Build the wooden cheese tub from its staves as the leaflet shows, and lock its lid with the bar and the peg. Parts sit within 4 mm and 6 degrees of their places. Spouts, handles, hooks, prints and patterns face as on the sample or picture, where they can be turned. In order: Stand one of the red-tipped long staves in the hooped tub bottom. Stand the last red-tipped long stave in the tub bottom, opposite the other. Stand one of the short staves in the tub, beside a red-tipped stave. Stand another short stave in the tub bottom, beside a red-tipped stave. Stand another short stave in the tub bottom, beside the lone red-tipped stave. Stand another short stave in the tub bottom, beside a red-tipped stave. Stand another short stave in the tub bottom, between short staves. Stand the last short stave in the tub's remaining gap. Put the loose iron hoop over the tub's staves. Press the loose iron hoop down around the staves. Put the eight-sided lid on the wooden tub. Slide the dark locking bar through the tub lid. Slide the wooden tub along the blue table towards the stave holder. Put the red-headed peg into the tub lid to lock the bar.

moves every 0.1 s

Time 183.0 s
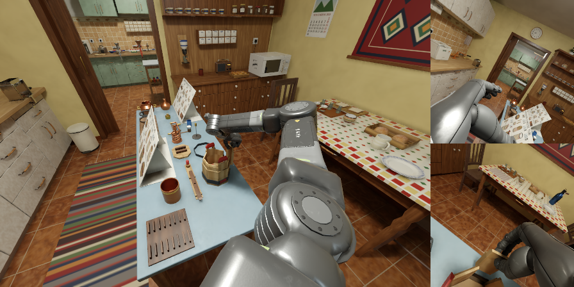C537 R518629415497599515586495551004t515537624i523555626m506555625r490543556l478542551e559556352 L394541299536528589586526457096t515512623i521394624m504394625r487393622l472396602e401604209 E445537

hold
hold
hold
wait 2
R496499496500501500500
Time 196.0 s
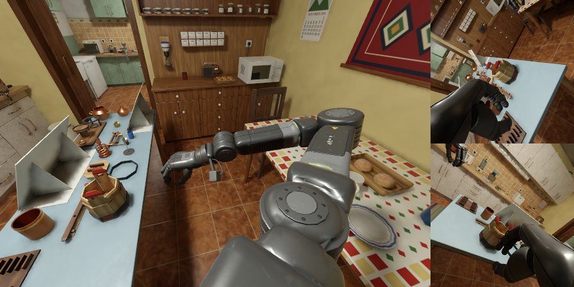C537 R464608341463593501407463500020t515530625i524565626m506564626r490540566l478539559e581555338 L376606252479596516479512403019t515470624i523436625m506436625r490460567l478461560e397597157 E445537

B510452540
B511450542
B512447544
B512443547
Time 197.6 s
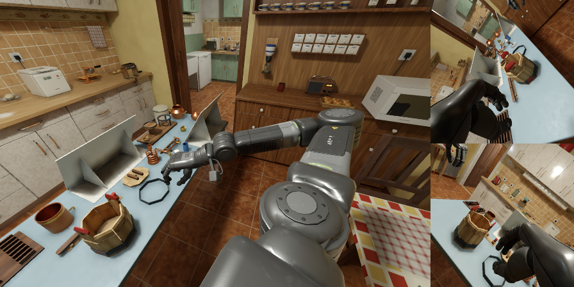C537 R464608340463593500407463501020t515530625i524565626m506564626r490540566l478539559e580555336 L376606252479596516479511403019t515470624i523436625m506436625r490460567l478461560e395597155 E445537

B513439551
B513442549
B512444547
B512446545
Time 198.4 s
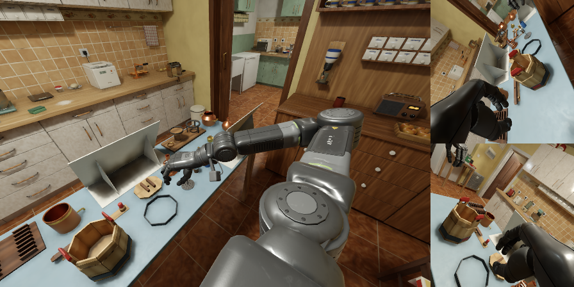C537 R464608340463593500407463501020t515530625i524565626m506564626r490540566l478539559e580555337 L376606252479596516479511403019t515470624i523436625m506436625r490460567l478461560e397597155 E445537

B507463530
B507468527
B506472524
B505476520
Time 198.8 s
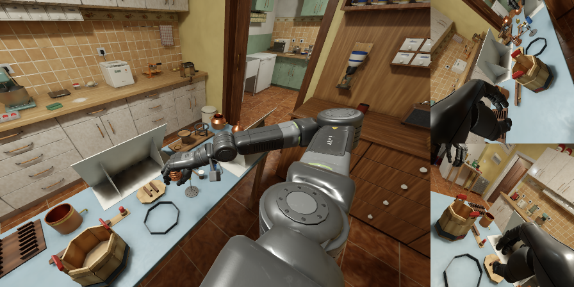C537 R464608340463593500407463501020t515530625i524565626m506564626r490540566l478539559e580555338 L376606252479596516479511403019t515470624i523436625m506436625r490460567l478461560e398597155 E445537

B504479517
B503484513
B502489509
B501494505
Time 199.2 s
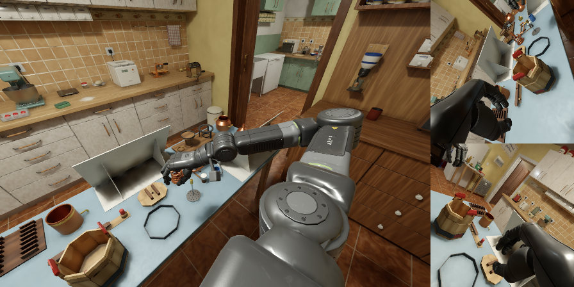C537 R464608340463593500407463501020t515530625i524565626m506564626r490540566l478539559e580555340 L376606252479596516479511403019t515470624i523436625m506436625r490460567l478461560e399597156 E445537

hold
hold
hold
hold
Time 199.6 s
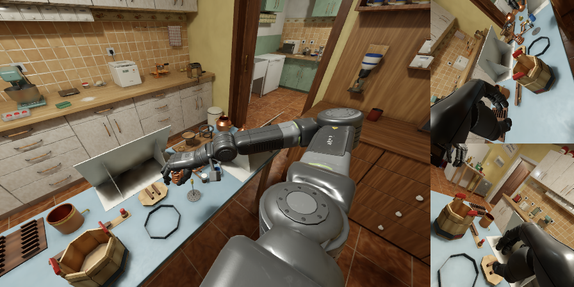C537 R464608340463593500407463500020t515530625i524565626m506564626r490540566l478539559e580555341 L376606252479596516479512403019t515470624i523436625m506436625r490460567l478461560e399597157 E445537

hold
hold
hold
hold
E501500
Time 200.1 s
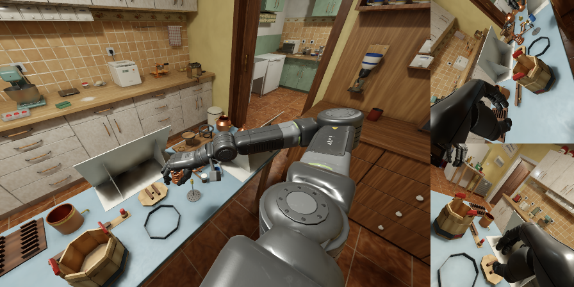C537 R464608340463593500407463501020t515530625i524565626m506564626r490540566l478539559e580555341 L376606252479596516479511403019t515470624i523436625m506436625r490460567l478461560e399597156 E445537

E514503
E540510
E574518
E604525
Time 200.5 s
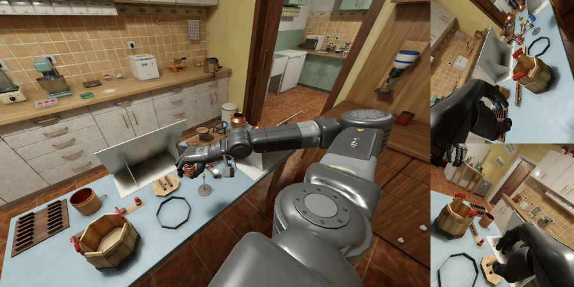C538 R475608343463593504408463509020t515530625i524565626m506564626r490540566l478539559e590555333 L379605264481596518470511405019t515470624i523436625m506436625r490460567l478461560e393597167 E451538

E621528
E622529
E608525
E578518
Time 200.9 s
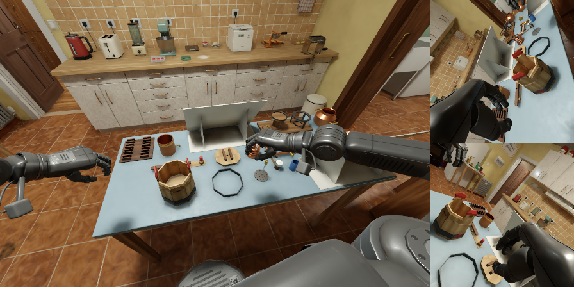C545 R533605343469593521424463553020t515530625i524565626m506564626r490540566l478539559e629552278 L411603319492596525428511432019t515470624i523436625m506436625r490460567l478461560e376594227 E480545

hold
hold
hold
hold
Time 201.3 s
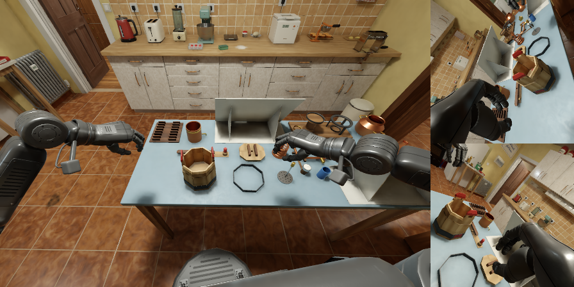C548 R555604334474593527436463567020t515530625i524565626m506564626r490540566l478539559e636552251 L431602336497596526415511448019t515470624i523436625m506436625r490460567l478461560e378593254 E492548

hold
hold
hold
R498510500t500499500m500501500
R497522500
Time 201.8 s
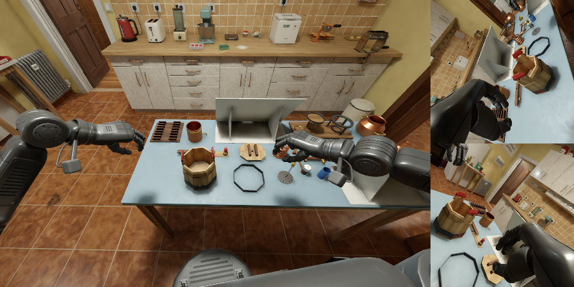C548 R555607334475593527436463567021t515529625i524565626m506565626r490540566l478539559e636552251 L431602336497596526415511448019t515470624i523436625m506436625r490460567l478461560e378593254 E492548

R496529501
R496531501500501500500
R496532500
R496529500
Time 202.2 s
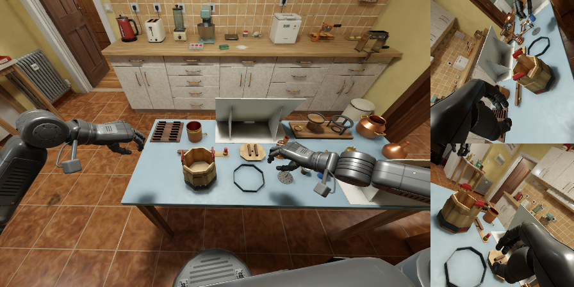C548 R554620334475593527437463568021t515529625i524565626m506565626r490540566l478539559e635554257 L431602336497596526415511448019t515470624i523436625m506436625r490460567l478461560e378593254 E492548

R497527500
R497524500
R497523500
R496526500500501500500
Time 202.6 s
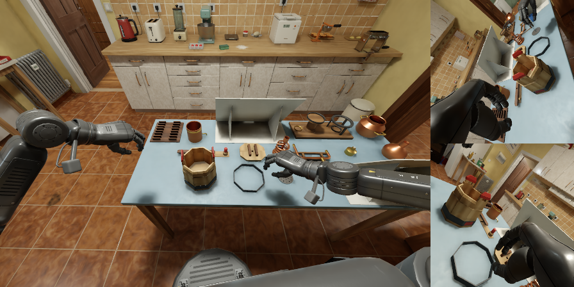C548 R553630334475593527437463568021t515529625i524565626m506565626r490540566l478539559e634556263 L431602336497596526415511448019t515470624i523436625m506436625r490460567l478461560e378593254 E492548

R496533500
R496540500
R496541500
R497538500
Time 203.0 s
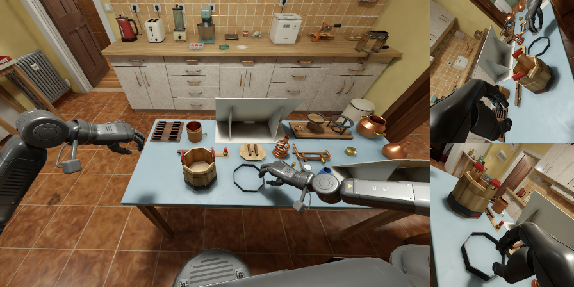C548 R551647334475593527437463569021t515529625i524565626m506565626r490540566l478539559e631563270 L431602336497596526415511448019t515470624i523436625m506436625r490460567l478461560e378593254 E492548

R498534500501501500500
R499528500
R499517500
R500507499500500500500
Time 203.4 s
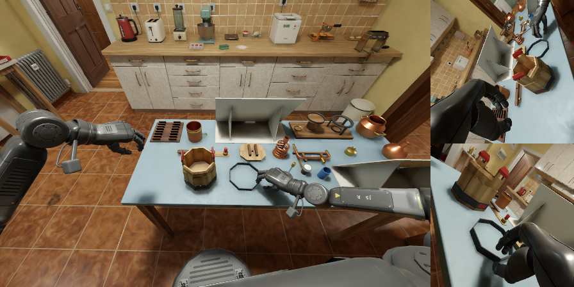C548 R550657334475593528438463569021t515529625i524565626m506565626r490540566l478539559e628571274 L431602336497596526415511448019t515470624i523436625m506436625r490460567l478461560e378593254 E492548

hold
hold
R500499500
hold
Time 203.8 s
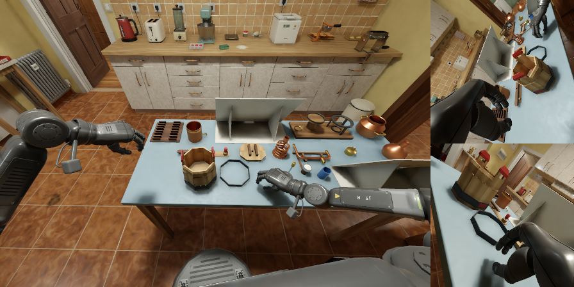C548 R551658334475593528438463569021t515529625i524565626m506565626r490540566l478539559e628571274 L431602336497596526415511448019t515470624i523436625m506436625r490460567l478461560e378593254 E492548

hold
R498488500
R494478502
R481474508
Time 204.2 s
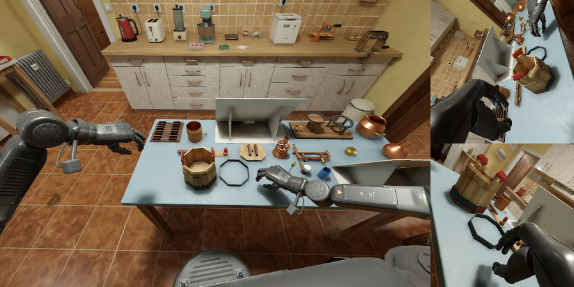C548 R550653334475593528438463569021t515529625i524565626m506565626r490540566l478539559e629569273 L431602336497596526415511448019t515470624i523436625m506436625r490460567l478461560e378593254 E492548

R468479513500499500500
R467496513
R474513511
R485522506
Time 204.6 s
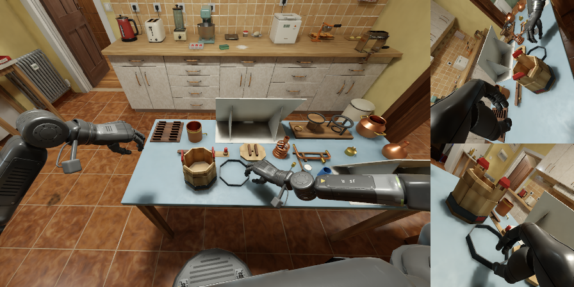C548 R537653340475593527437463568021t515529625i524565626m506565626r490540566l478539559e625572282 L431602336497596526415511448019t515470624i523436625m506436625r490460567l478461560e378593253 E492548

R494521502
R500513499
hold
R500500499
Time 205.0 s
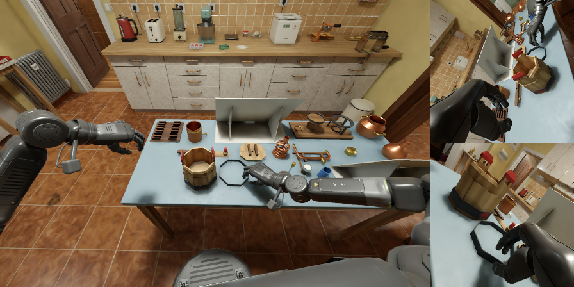C548 R537657340475593528437463568021t515529625i524565626m506565626r490540566l478539559e622576284 L431602336497596526415511448019t515470624i523436625m506436625r490460567l478461560e378593254 E492548

hold
hold
R495503502
R491507504500499500500t500504500i500495500m500497500
R493512503t500506500i500493500m500494500
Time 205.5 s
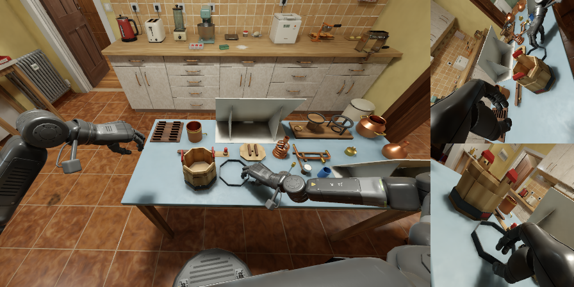C548 R535658340475593527437463568021t515529625i524565626m506565626r490540566l478539559e621578285 L431602336497596526415511448019t515470624i523436625m506436625r490460567l478461560e378593254 E492548

R497514501t500506500i500492500e494509504
R500510499t500506499i500492499m500494499
Rt500505499i500492499m500494499
R500500499t500504500m500495500
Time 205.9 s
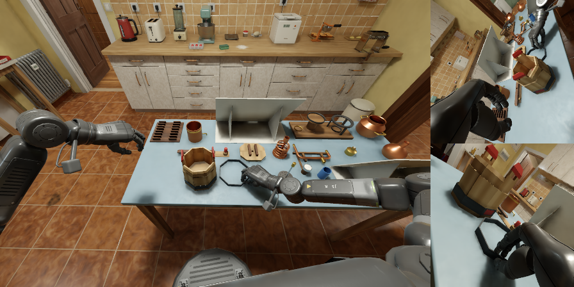C548 R534663341474593527437463568004t515537624i524555626m506557625r490540566l478539559e619580286 L431602336497596526415511448019t515470624i523436625m506436625r490460567l478461560e378593254 E492548

Ri500499499m500496500
Rt500498500m500495500
Rt501507497i498494498m500497498r500500499
Rt503521491i496486495m499491494r500500497l500500498
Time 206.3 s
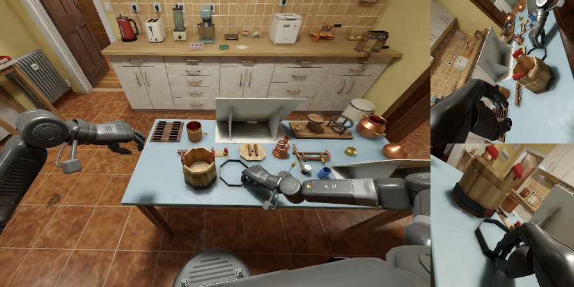C548 R534663341474593527437463568002t515537624i524554625m507553626r490540566l478539559e619580286 L431602336497596526415511448019t515470624i523436625m506436625r490460567l478461560e378593254 E492548

Rt505534483i495481492m498486491
Rt505536481i495480491m498484491r500500497l501500497
Rr500500497
Ri495480490m496484490r500500497l501501498
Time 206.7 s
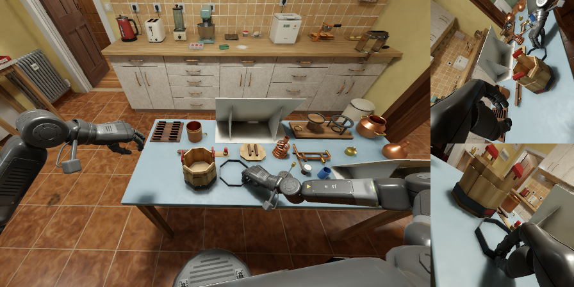C548 R534663341475593527437463568000t515540623i523552626m508553625r490540563l479540557e619581286 L431602336497596526415511448019t515470624i523436625m506436625r490460567l478461560e378593254 E492548

R499498499r500500497l501501498
Rr500500497l500500498
Rl500500498
Ri494481491r500501497l500500498
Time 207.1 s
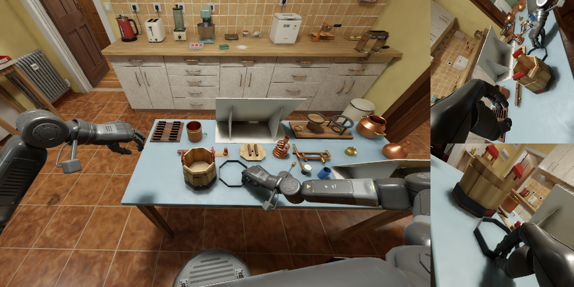C548 R534663341475593527437463568000t515540623i524551626m507553625r490540559l479540554e619580286 L431602336497596526415511448019t515470624i523436625m506436625r490460567l478461560e378593254 E492548

hold
Rl500501498
R500493500
R500485500r499501499
R500474500
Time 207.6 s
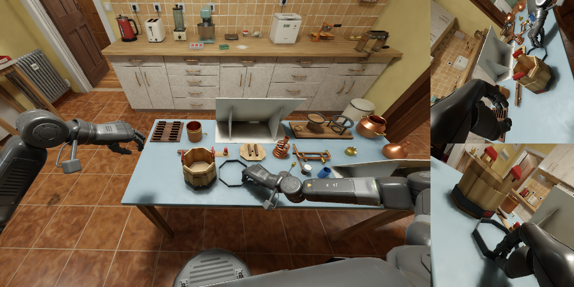C548 R534660341475593527437463568000t515540623i525551626m507553625r490541557l478541551e620579286 L431602336497596526415511448019t515470624i523436625m506436625r490460567l478461560e378593253 E492548

R500463499
R500454499m498482489r500502499
R499447499
R499443499e510464495
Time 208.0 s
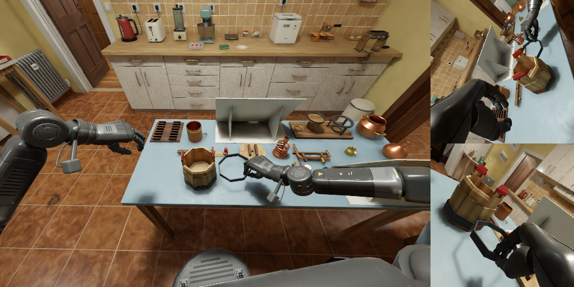C548 R534646341475593527437463568000t514540623i525551626m506554625r490542556l478541551e624568285 L431602336497597526415511448019t515470624i523436625m506436625r490460567l478461560e378593253 E492548

R500442500e509464493
R498443501e509468491
R495443501e506471493
R488446503500501501500e500474502 Le499499499
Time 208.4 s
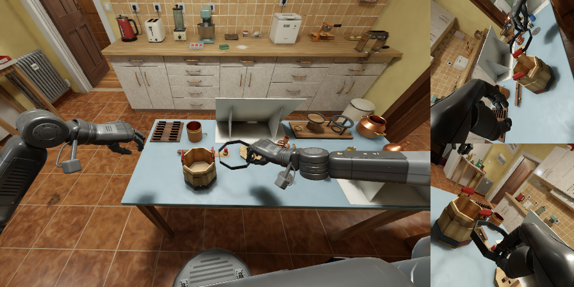C548 R533623341475593527437463568000t514540623i525551626m505554625r490543556l478541551e627554282 L431602336497596526415511448019t515470624i523436625m506436625r490460567l478461560e378593254 E492548

R478450506500503501500
R466462510500507500500
R456476513500513500500
R450490511500518500500t508533482i494481490m499481488l500501500e450496561
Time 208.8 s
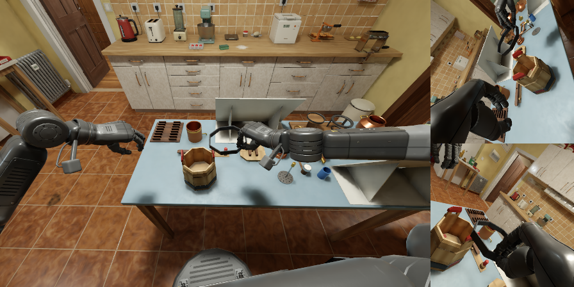C548 R521605345478593529444464574000t514540623i525551626m505554625r490543556l478541551e619547294 L431602336497596526415511448019t515470624i523436625m506436625r490460567l478461560e377593254 E492548

R446496508501520500500e435500564
R447499499501520501500e428504557
R448500488501520501500e420510549
R453501478501519500500e417512538
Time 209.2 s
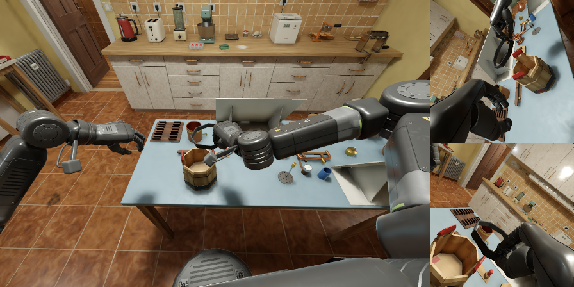C548 R500605345487593534467464587000t514541623i523552626m507554625r490543556l478542551e591548317 L431602336497597526415511448019t515470624i523436625m506436625r490460567l478461560e378593253 E492548

R458501470501519500500e417513529
R467503471501515500500
R477507477501510500500
R488506486501505500500
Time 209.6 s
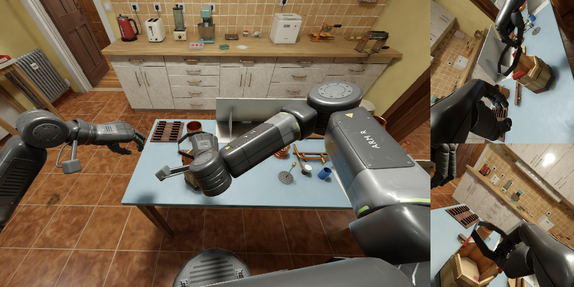C548 R486607334494593536486463592000t514541623i523552626m507554625r490543556l478542551e563554326 L431602336497597526415512448019t515470624i523436625m506436625r490460567l478461560e379593253 E492548

R496503493
hold
hold
hold
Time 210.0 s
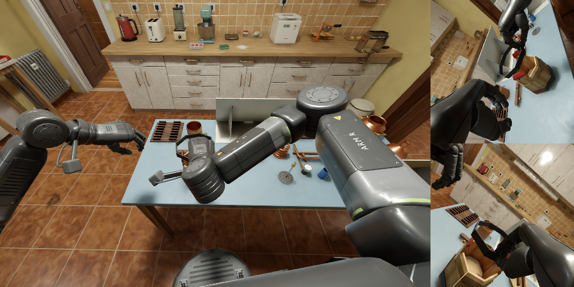C548 R484608333495593536487463592000t514541623i523552626m507554625r490543556l478542551e559556326 L431602336497597526415511448019t515470624i523436625m506436625r490460567l478461560e378593253 E492548

hold
hold
R502499499
R503499499
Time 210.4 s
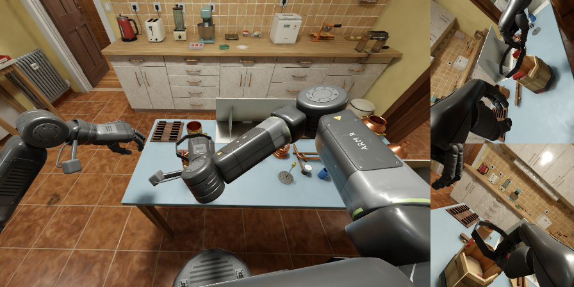C548 R484608333495593536487463592000t514541623i523552626m507554625r490543556l478542551e560556326 L431602336497597526415512448019t515470624i523436625m506436625r490460567l478461560e378593253 E492548

Rt507532483i495479490m498480487
hold
hold
R501503498504502501500
